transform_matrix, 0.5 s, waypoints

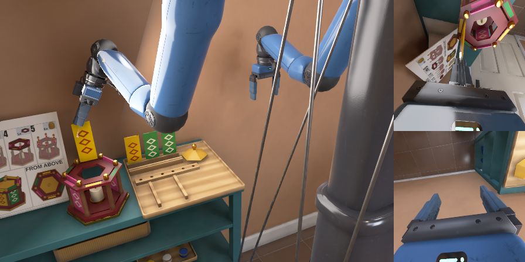R 554 -264 1018, 0 0 -100, 0 100 0, 94. L 530 436 1076, 2 50 -87, -100 6 0, 2. Base. Camera -410 458 1450, 82 -36 -44, -42 -91 -5
right matrix: -1.000 0.000 0.000 0.554 0.000 1.000 0.000 -0.264 0.000 0.000 -1.000 1.018; gripper: 0.094
left matrix: -0.052 -0.998 0.025 0.530 -0.865 0.058 0.499 0.436 -0.499 0.004 -0.866 1.076; gripper: 0.002
base: 0.000 0.000 0.000

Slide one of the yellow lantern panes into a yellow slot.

left matrix: -0.044 -0.999 0.022 0.530 -0.865 0.049 0.499 0.436 -0.499 0.003 -0.867 1.002; gripper: 0.000
